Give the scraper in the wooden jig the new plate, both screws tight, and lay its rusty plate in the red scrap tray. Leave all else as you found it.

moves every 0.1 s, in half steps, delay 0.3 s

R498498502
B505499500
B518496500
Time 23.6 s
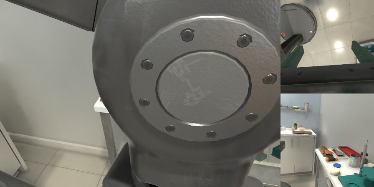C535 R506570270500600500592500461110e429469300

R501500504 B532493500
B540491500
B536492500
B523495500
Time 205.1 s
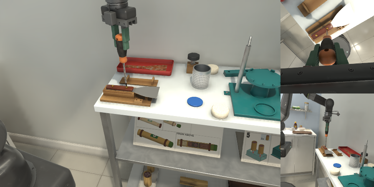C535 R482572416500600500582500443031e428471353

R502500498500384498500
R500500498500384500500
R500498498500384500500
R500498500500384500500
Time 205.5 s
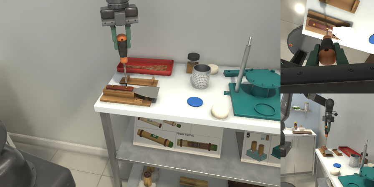C535 R482573416500600500597500525031e428472353

R500500500500392500500
R500506500500432500500
R500512498
R498508498500496500500
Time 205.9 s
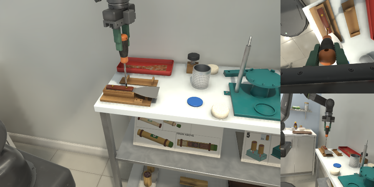C535 R483573416500600500535500594031e429472354

hold
hold
R496504497500548500500
R497504495500598500500
R497504495500616502500
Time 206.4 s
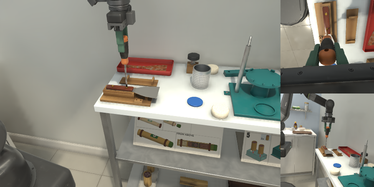C535 R483574416500600500524500597031e429472354

R496504497500616502500
R496504497500616502500
R494504499500618500500
R494504499500618500500
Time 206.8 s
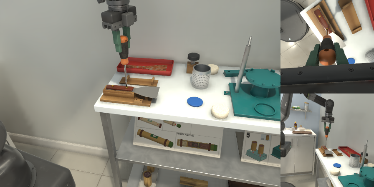C535 R483574416500600500572500569031e429472354

R496504499500618500500
R498504500502618502500
R498504500502618500500
R496504501500618500500
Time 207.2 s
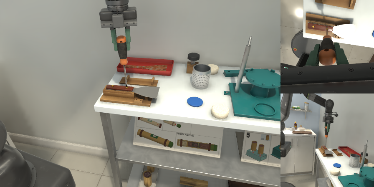C535 R482574416501600500600499491031e428472354

R498504502500618500500
R498504502500620500500
R498504502500616500500
R500504500500588500500
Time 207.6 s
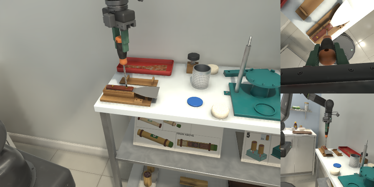C535 R481574416500600500558500418031e428472354

R500504500500560500500
R500504500500546500500
R498504500500544500500
R498504498500544500500
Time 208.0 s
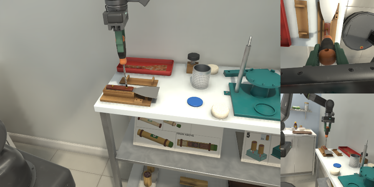C535 R481574417500600500481500402031e428472354

R498504498500544500500
R500504500500544500500
R498498498500492500500
R498498498
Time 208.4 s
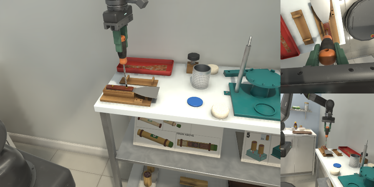C535 R481574417500600500457500410031e428472354

hold
hold
hold
R498492500
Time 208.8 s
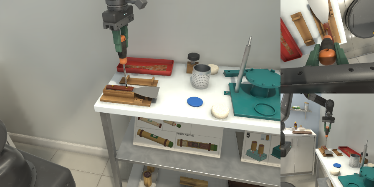C535 R482574417500600500454500411031e428472354

R498486500
R498476498
R498470498
R498478498
hold
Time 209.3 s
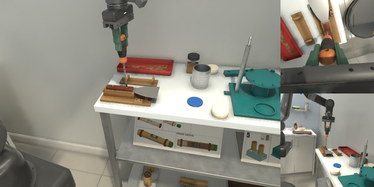C535 R482573417500600500454500411031e428472354

hold
hold
R500490498500486500500
R504482499500468498500
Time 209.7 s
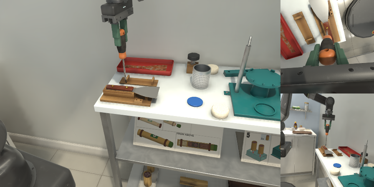C535 R481569417500600500454500411031e427471352

R520482504499450496500
R537486509499434494500
R562498516500424490500
R580506521501422486500
